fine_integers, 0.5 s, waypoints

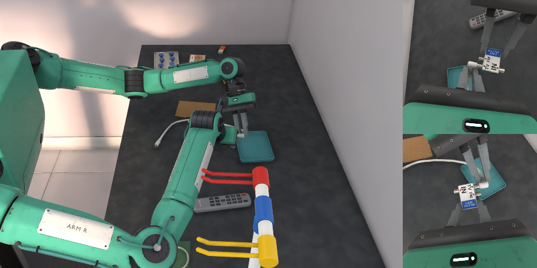R 677 110 853, 37 47 -80, 89 -41 18, 34. L 737 152 861, 10 -61 -78, -89 29 -35, 11. Camera 491 -782 1651, 9 76 -64, 99 -11 1
67705,11018,85300,-23214,-15849,-9010,3420,73742,15224,86127,14883,-23019,8796,1054

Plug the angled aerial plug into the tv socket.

67558,11111,85322,-23114,-15933,-8999,0,73598,15158,86140,14886,-23086,8848,2554
